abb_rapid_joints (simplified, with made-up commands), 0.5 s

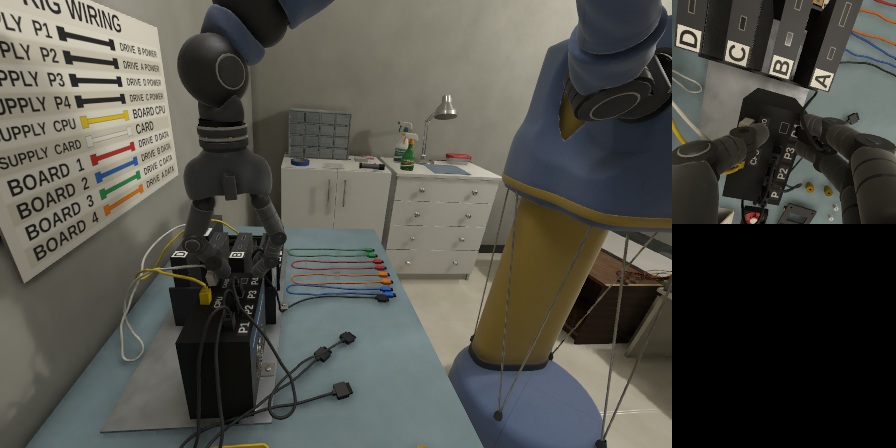R joints 135 40 112 84 40 40 31, 381 -1003 977, -3 5 -100, -25 97 6, 31, tips 0 -28 178, 15 27 179, -15 24 178. Torso joints 684. Base. Camera 787 -901 1231, -91 9 -41, 7 100 7
MoveAbsJ [134.8,40.0,111.5,84.4,39.6,40.0,30.5], v10, fine, tool0;
g_MoveTo 31.4;
Set_thumb [0.0,-28.3,177.6];
Set_index [15.2,27.2,179.0];
Set_middle [-15.2,24.0,178.2];
Set_torso [684.2];
Set_base [0.0,0.0,0.0];

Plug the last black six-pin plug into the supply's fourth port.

MoveAbsJ [128.5,37.7,109.9,82.2,44.5,41.4,16.4], v60, fine, tool0;
g_MoveTo 24.1;
Set_thumb [0.0,-25.4,177.1];
Set_index [15.2,15.3,175.8];
Set_middle [-15.2,28.0,179.3];
